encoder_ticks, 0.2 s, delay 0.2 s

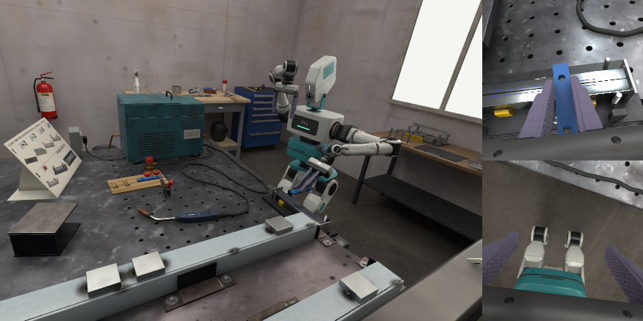R joints 152 3 -114 66 -28 102 -124, 373 -4 383, 0 0 -100, 0 -100 0, 128. L joints 114 75 -118 113 63 -44 -137, 583 349 116, 74 -10 -67, -14 -99 -1, 25. Torso joints 305. Base. Camera 1586 998 719, -63 -68 -39, -76 65 10
3775,2083,748,2800,1735,3214,639,128,3349,2905,708,3339,2765,1550,488,25,305,0,0,2048

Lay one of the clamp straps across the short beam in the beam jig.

3775,2084,748,2801,1735,3214,639,128,3338,2874,714,3338,2746,1546,527,10,305,0,0,2048
